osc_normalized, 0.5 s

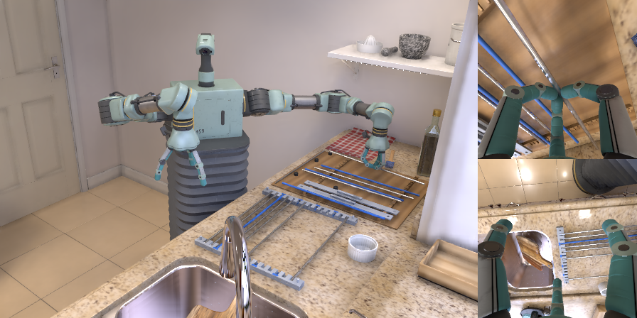R 548 -175 492, 0 0 -100, -5 100 0, 142, tips 0 -82 147, 71 41 147, -71 41 147. L 301 654 303, 0 0 -100, -58 81 0, 4, tips 0 15 133, 7 -4 133, -6 -4 133. Base. Camera 1805 -366 1128, -87 25 -42, 27 96 2

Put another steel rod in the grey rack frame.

[0.000, 0.000, 0.000, 0.000, 0.000, 0.000, -1.00, 0.000, 0.000, 0.000, 0.000, 0.000, 0.000, 0.000, 0.000, 0.000, 0.360, -0.635, 0.030, -0.054, 0.007, -0.475, 1.00, 0.000, 0.000, 0.000, 0.000, 0.000, 0.000, 0.000, 0.000, 0.000, 0.000, 0.000, 0.000]
